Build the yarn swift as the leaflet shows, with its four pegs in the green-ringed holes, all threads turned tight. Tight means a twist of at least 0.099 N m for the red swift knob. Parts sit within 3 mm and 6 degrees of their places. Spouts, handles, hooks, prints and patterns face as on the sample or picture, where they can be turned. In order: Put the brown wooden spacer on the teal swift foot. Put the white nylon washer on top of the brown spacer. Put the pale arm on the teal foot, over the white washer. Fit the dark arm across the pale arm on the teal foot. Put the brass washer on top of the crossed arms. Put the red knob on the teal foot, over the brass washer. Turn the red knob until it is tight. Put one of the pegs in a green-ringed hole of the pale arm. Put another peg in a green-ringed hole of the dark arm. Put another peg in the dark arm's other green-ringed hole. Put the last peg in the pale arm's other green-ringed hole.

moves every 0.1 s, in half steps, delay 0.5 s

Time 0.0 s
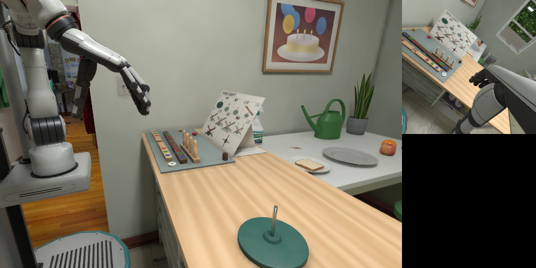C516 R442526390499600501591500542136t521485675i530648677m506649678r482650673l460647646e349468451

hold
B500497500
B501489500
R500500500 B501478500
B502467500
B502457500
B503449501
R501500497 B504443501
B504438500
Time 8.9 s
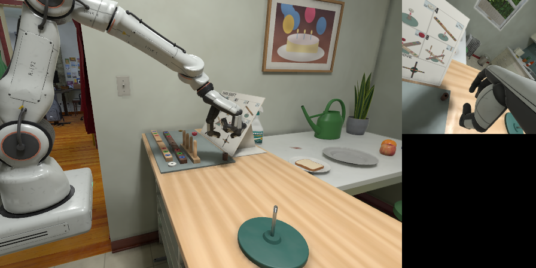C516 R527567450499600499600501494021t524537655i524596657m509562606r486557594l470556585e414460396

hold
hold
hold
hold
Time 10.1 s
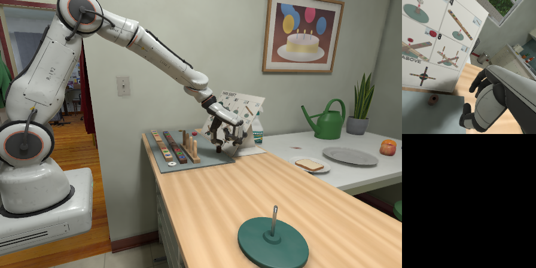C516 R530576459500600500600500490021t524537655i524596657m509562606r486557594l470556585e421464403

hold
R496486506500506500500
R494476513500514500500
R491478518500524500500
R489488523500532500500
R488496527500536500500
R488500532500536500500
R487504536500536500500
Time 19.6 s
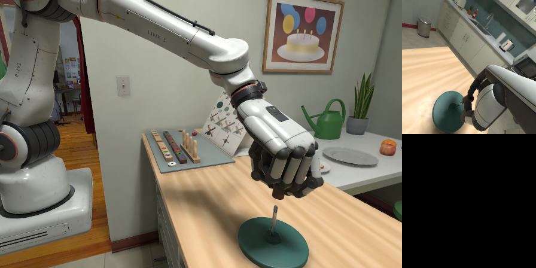C516 R542560345500600500567500426007t525546654i525584657m509564589r486561579l469559572e419460376

R498516501
R498514501
R497516499
R498514501
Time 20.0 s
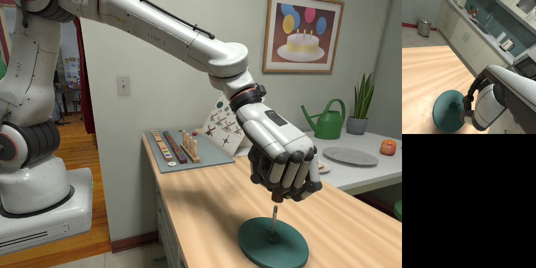C516 R542564345500600500567500426007t526545654i525584656m509564589r486561579l469559572e420461376

R501508502
R503502501
R498500501
R494500500
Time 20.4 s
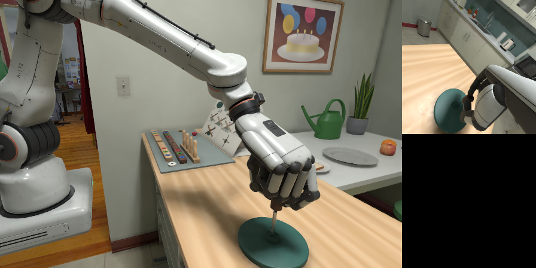C516 R541568345500600500567500426007t526545654i525584656m509564589r486561579l469559572e421461376

R495500498
R498500494
R499500498
R499502503
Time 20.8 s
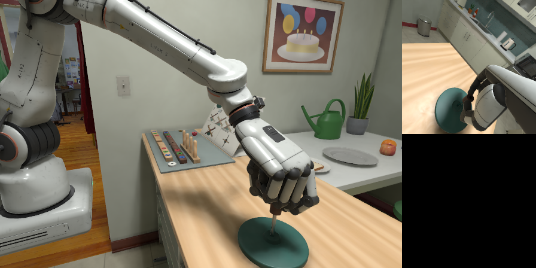C516 R542570345500600500567500426007t525545654i525583656m509564589r486561579l469559572e422461376

hold
hold
hold
R498520501
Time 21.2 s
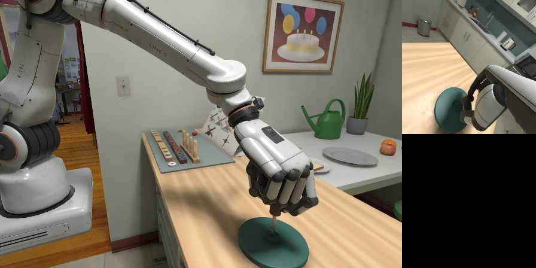C516 R541570345500600500567500426007t526545654i525583656m509564589r486561579l469559572e422461376

R498542501t499507498
R498556501
R498552501502500499500
R498540501
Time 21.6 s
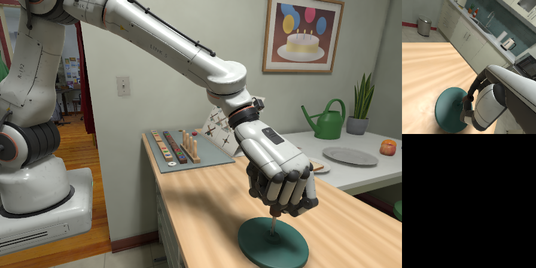C516 R541571345500600500567499426007t526545654i525583656m509564589r486561579l469559572e422462376

R497524499500500500500
R498512501
R498502501
hold
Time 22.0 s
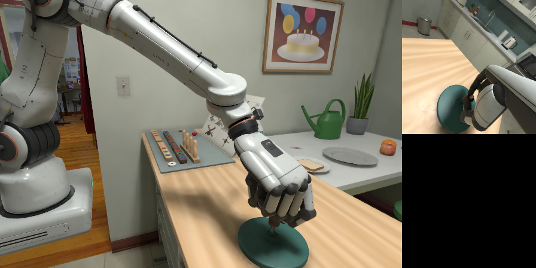C516 R541580345500600500567500426007t524545655i525583656m509564589r486561579l469559572e427464375

hold
Rt501505499i501495498
Rt500502499i500498499
Rt500499500i500501500
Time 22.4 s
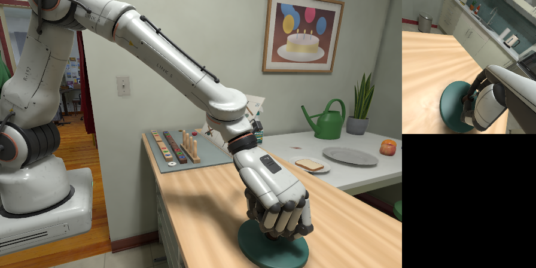C516 R541585345500600500567500426007t524545654i525584656m509564589r486561579l469559572e429465375

Rt500499500i500501500
R498500501500502500500t500498500i500502500
Rt500498500i500502500
Rt500494501i499508500m500499502r500499502l500499502
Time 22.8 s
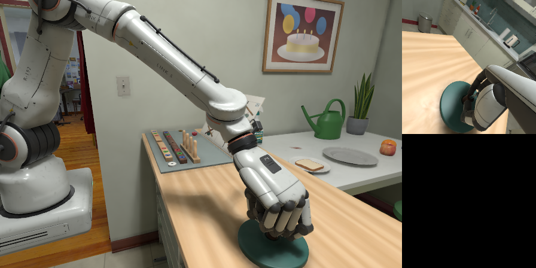C516 R541585345500600500567500426007t524545655i525584656m509564589r486561579l469559572e429465375

R497494499t499490500i498512500m500499508
R497476499t499490500i498512499m500499508r500497508l501497507
R498456501500498500500t499495500i499508500m500500509r500498505l501499504
R498444501t500499500m500500508r500496506l501498508
R498442501m500500507r500497505l501499506
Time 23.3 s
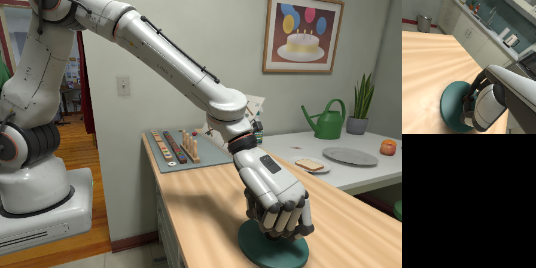C516 R541585345500600501567501426012t524542655i525587657m509564589r486561579l469559572e429465375

R498440501
R495444504r500500503
R479452526500496500500m500500501r500501502l500500501
R460462551500490500500
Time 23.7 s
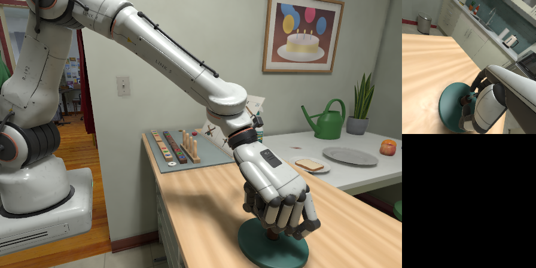C516 R541579345500600500567500426027t523533655i523600656m509562599r486558586l469557578e425463376

R445476574500486500500r500501502
R438492585500484500500
R434500590500484500500
R434502590500486500500
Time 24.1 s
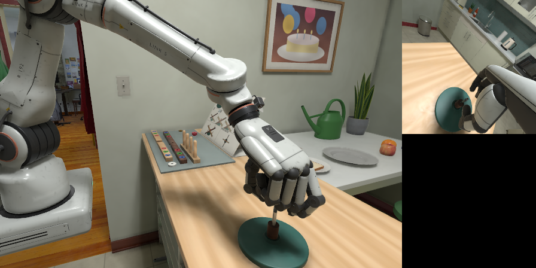C516 R541567346500600500568500426027t523533655i523601657m509562605r486556591l470556584e419460377

R432504593501486502500
R434508590501486502500
R435512590503486501500
R435516588503486501500
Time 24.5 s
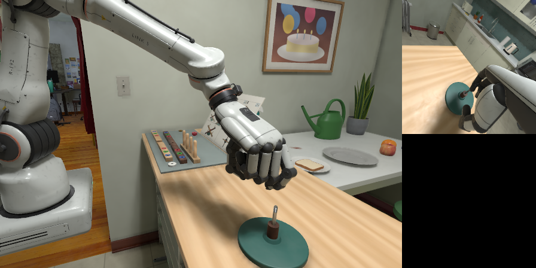C516 R529563362501600500575499434027t523533655i523601657m509562605r486557593l469556584e404456380

R435518590503488501500
R435520590503488501500
R437524589501484504500
R435526590501480504500
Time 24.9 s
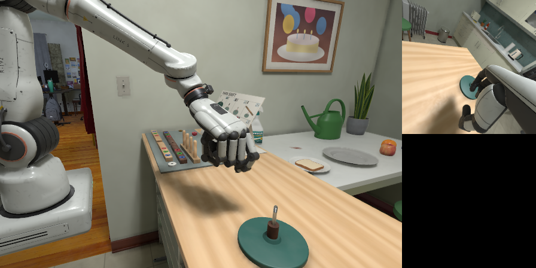C516 R515564382502600498581497442027t523533655i523601657m509562605r486557593l469556584e391454381

R435526590503480501500
R437528589503480501500
R439530588503480501500
R439530586503482501500
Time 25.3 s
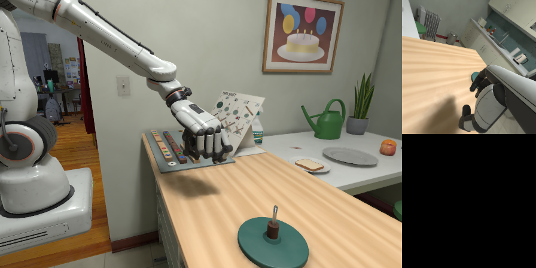C516 R501568401503600498586497450027t523533655i523601657m509562605r486557593l469556584e385454379

R438530585503484501500
R441530581503484503500
R454524564501486504500
R470516542
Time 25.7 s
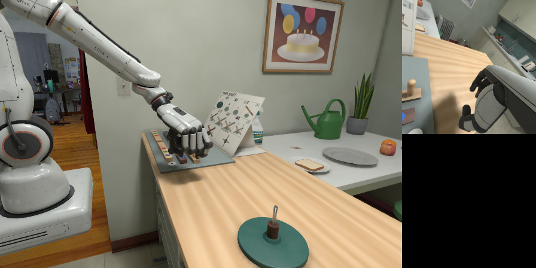C516 R488573421504600498593496463027t523533655i523601657m509562605r486557593l469556584e384454377

R486508520503496503500
hold
hold
hold
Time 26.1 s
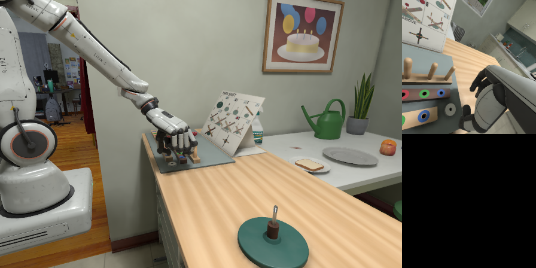C516 R476579438504600498596495474027t523533655i523601657m509562605r486557593l469556584e387454380

hold
hold
R501500497
hold
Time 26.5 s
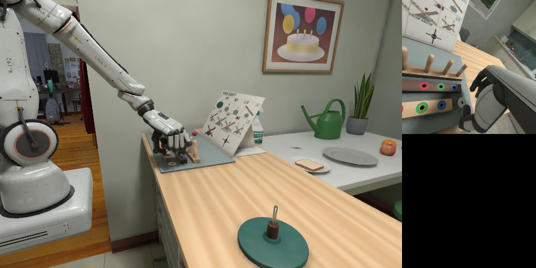C516 R473581442503600499597496476027t523533655i523601657m509562605r486557593l469556584e388454381

hold
hold
hold
hold
hold
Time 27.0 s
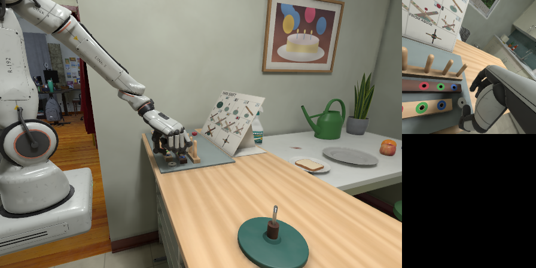C516 R473581442503600499597497476027t523533655i523601657m509562605r486557593l469556584e388454381

R499522498
R499542498
R499542498
R500528500
R499522498
R499518498
R499510498
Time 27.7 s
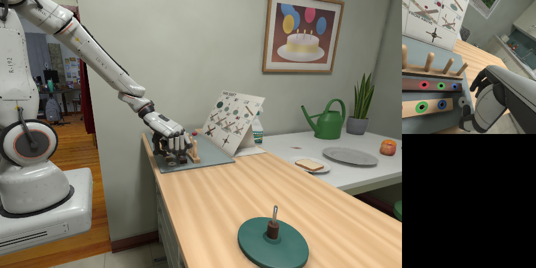C516 R473586442503600499597497476027t523533655i523601657m509562605r486557593l469556584e390454384

hold
R499500498
hold
hold
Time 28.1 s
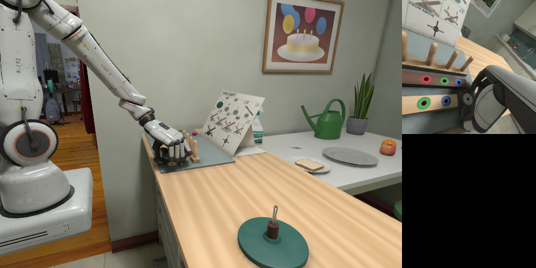C516 R473591442503600499597497476027t523533655i523601657m509562605r486557593l469556584e393455388

Rt501506500i501495500
hold
Rt501506500i501495500
Ri500495500
Rt500502500i500495500
Ri500495500
Rt500502500i501495500
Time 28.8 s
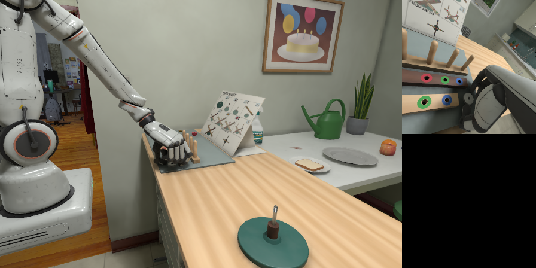C516 R473592442503600499597497476024t524535655i524598657m509562605r486557593l469556584e393455388

Rt500499499i500499499
Rt500501499i500498499m500500497r499501497l501500498
Rt500502499m500499495r500500496l501501496
Rt501504499i501496499r500500496
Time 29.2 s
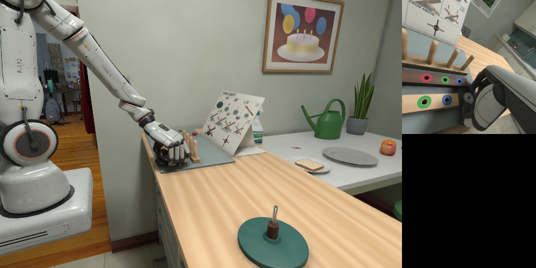C516 R473592442503600499597497476017t524540655i524592657m509562605r486557593l469556584e393455388

Rm500500495r500500496l501501496
Rm500500495r500500496l500501497
Rt500504499r500501496l500501497
Rm500500496r500501497l500501497
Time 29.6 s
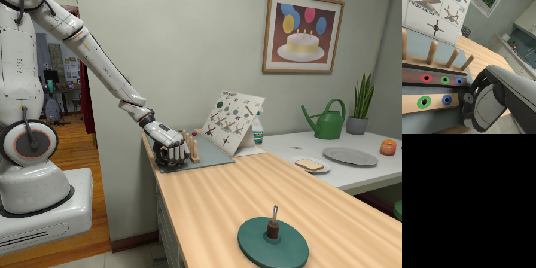C516 R473592442503600499597497476016t524539654i525591656m509562604r486557592l470556583e393455388

R500494500m500501497r499501497l500501497
R500486500m500501497r499502498
R502476495
R506468487
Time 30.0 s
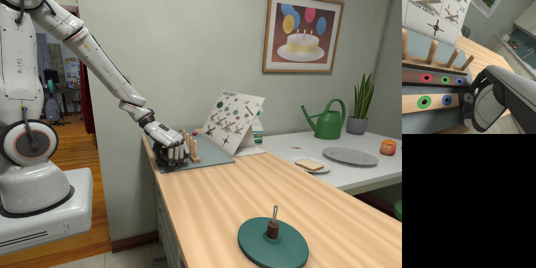C516 R473592442503600499597497476015t524540654i525590656m509562597r486557587l470557578e393455388

R519460470500504500500
R539458447500510500500
R553458427500516500500
R559460419500516500500
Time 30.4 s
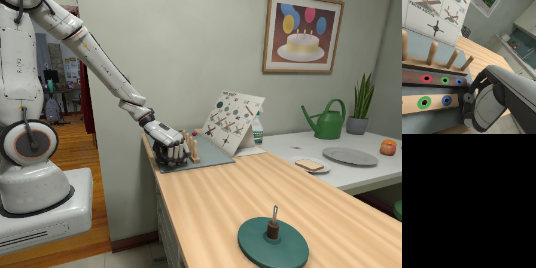C516 R473590442503600499597497476015t524540654i525590656m509562593r486559583l469558575e392455386

R558462417500516500500
R560462414498516501500
R560464416497514499500
R560468416497514499500
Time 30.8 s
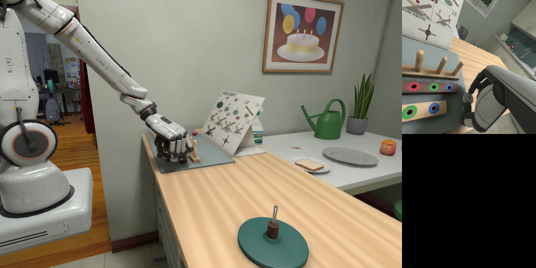C516 R479582434503600500596497472015t524540654i525590656m509562593r486559583l469558575e387454379

R561472414497514499500
R560478414497514499500
R561480412497512499500
R563482411499512498500
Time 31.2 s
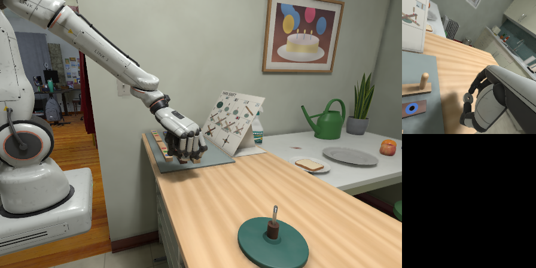C516 R491573416501600500592499461015t524540654i525590656m509562593r486559583l469558575e384454378

R561486414499514498500t502503499r500501499
R563488411497518499500
R561490414497518499500
R561492414497518499500
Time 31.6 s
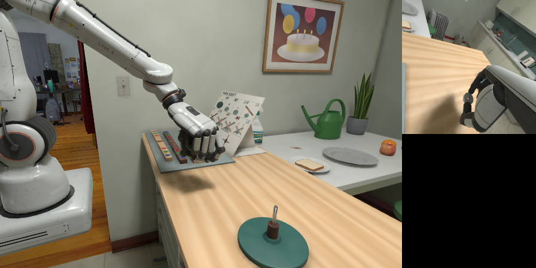C516 R505568398501600500588499452015t524540654i525590656m509562593r486559583l469558575e387454380

R559494412497518499500
R561494412497518499500
R561496414497518499500
R560498416497516499500
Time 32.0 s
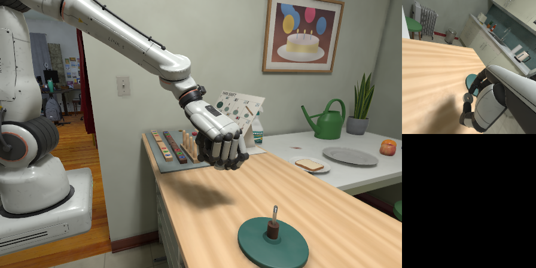C516 R518565379500600501582501443015t525540654i525590656m509562593r486560583l469558575e397455381

R551498428497514499500
R535498448499510498500
R519498470
R506500487497502497500
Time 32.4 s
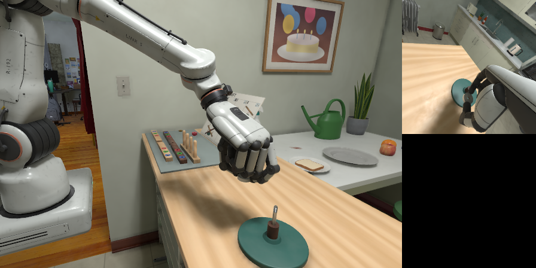C516 R531563360499600501574501433015t525540654i525590656m509562593r486560583l469558575e411457379

hold
hold
hold
hold
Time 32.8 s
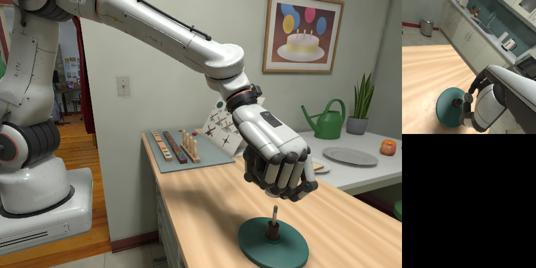C516 R541563346499600502568502426015t525540654i525590656m509562593r486560583l469558575e419460376

hold
R499498503
R497498503
hold
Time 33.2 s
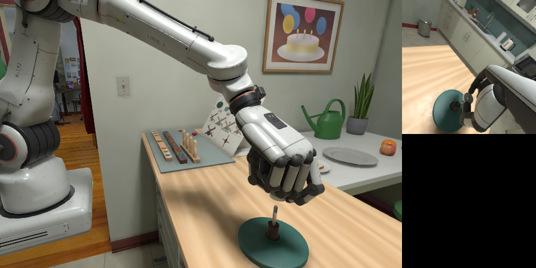C516 R541563345500600500567500426015t525540654i525590656m509562593r486560583l469558575e419460376

hold
hold
hold
hold
hold
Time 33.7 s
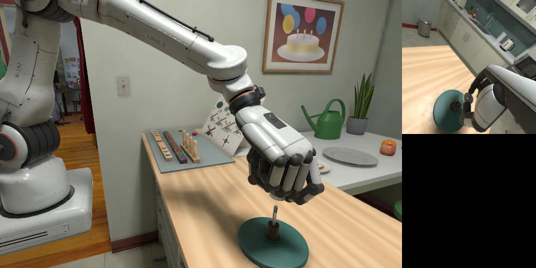C516 R541563345500600500567500426015t525540654i525590656m509562593r486560583l469558575e419460376

R497512497
R497526497498500501500
R497528497
R497520499
R497514499
R500512500
hold
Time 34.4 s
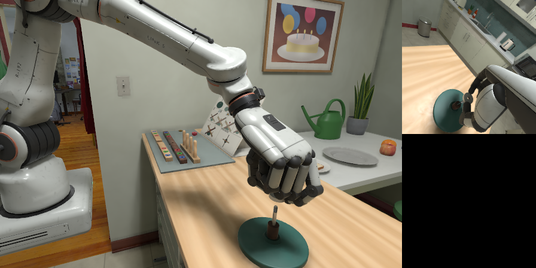C516 R541566345500600500567500426015t525540654i525590656m509562593r486560583l469558575e420461376

R498506501
hold
Rt499503500i500497499
hold
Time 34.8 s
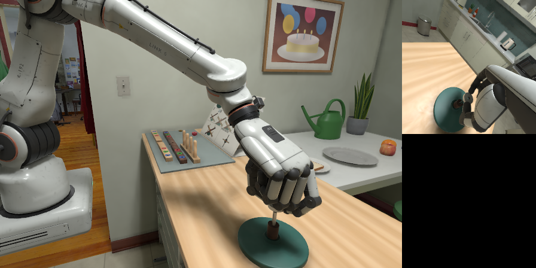C516 R541570344500600499567500426015t525540654i525590656m509562593r486560583l469558575e422461376

hold
R498498501497500499500
R498498501496500499500
R499498503494500500500
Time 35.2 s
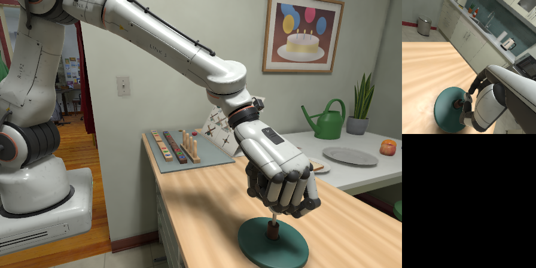C516 R541571345500600500567500426012t525542653i525588656m509562593r486560583l469558575e422462376

R497498503491500499500t501503499i501497499
R497500503489500498500
R497500503487500498500t501503500
R499500503485500499500i500498500
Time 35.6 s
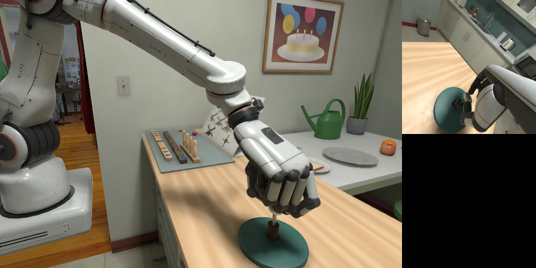C516 R541571345500600498568498426012t524542654i525588656m509562593r486560583l469558575e422461376

R499500503483500499500
R499502503482500498500
R500502500484500497500t500503499i500498500
R498502501485502499500
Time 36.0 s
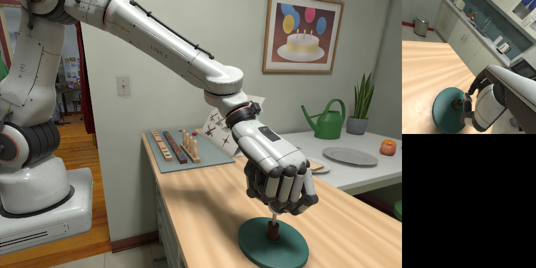C516 R541570345501599490567492427009t524543653i526586655m509562593r486560583l469558575e422461378

R500502500485502499500
R500502500485500499500t501503500
R500502500485500499500
R500502500485500499500
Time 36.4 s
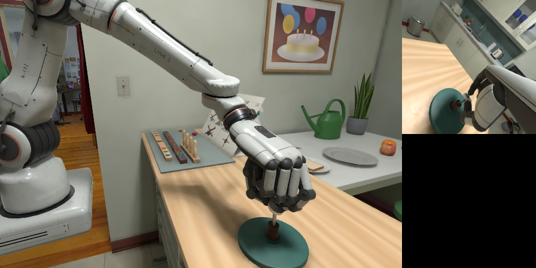C516 R541570345503597478567482428008t524544654i526584655m509562593r486560583l469558575e423462379

R500504500485500499500
hold
R499502498
hold
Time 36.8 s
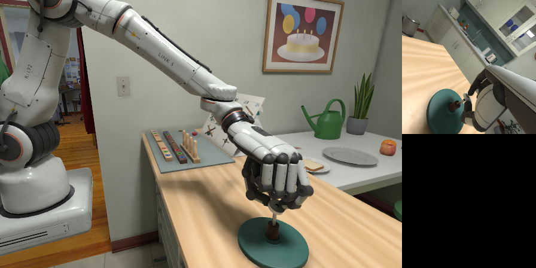C516 R541570344504594467567473431008t524544654i526583655m509562593r486560583l469558575e424462381

hold
hold
hold
hold
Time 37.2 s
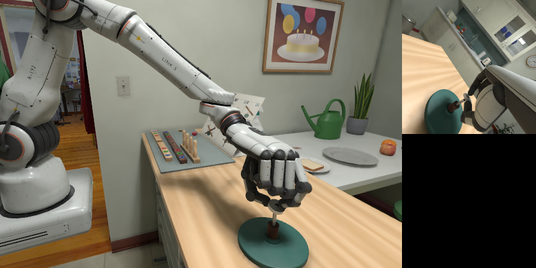C516 R541570344504592461567468433008t524544654i526583655m509562593r486560583l469558575e426463382

Rt501501500
Rt501500500
Rt500499500i500501500
Rt500498500i500502500
Rt500498500i500503500
Rt500497500i499504500
Rt499491500i498512500m500499505r500498503l500498503
Rt499489502i498513501m500499508r500497505l501497504
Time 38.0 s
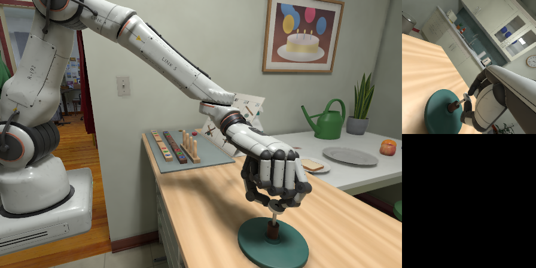C516 R541570344504592461567468433008t524543654i526583655m509562593r486560583l469558575e426463382

Rt500493501m500500509r500499504l500499503
Rt500499501m500500507r500500503l501500502
Rr500500503l501500502
Rt500502500m500500503l501500502
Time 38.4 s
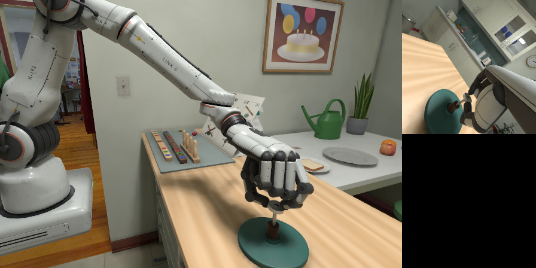C516 R541570344504592461567468433016t524539654i525590655m509562594r486560583l469558576e426463382

Rr500500503l500500502
Rr500500503l500500502
R498498501r500500503l500500502
Rr500500503l501500502
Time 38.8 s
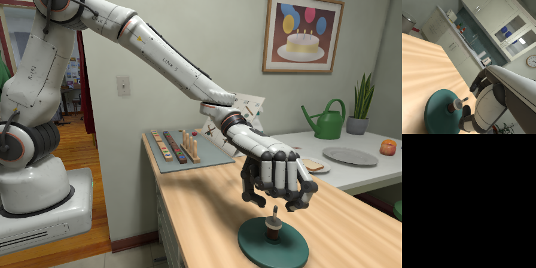C516 R541570344504592461567468433026t523533655i524599656m509561604r486558589l470556580e426463382

R498496501r500499502l501500502
hold
hold
hold
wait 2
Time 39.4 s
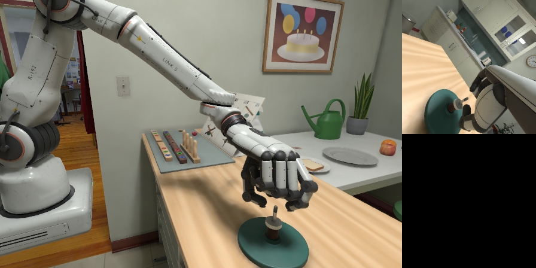C516 R541570344504592461567468433025t523534655i524599656m509562605r486558593l470556583e426463382

R497490499509500501500
R498480494520502502500
R499470492528504503500
R497468492535504503500
R499466492537502502500
R499468492535502503500
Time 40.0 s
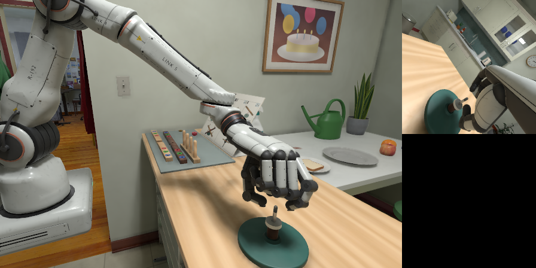C516 R541570344504593463567470432025t523534655i524599656m509562605r486557594l470556584e425463382

R500476494526502502500
R499484498517502501500
R498490501509500501500
hold
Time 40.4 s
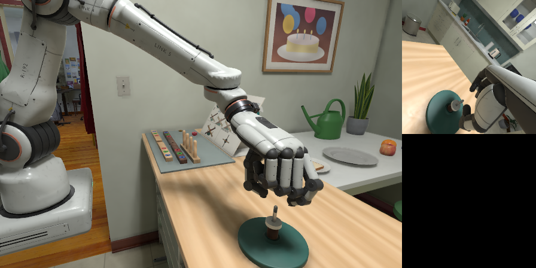C516 R541564344501599486565489425025t523534655i524599656m509562605r486557594l470556584e420461378

R497498499
hold
hold
hold
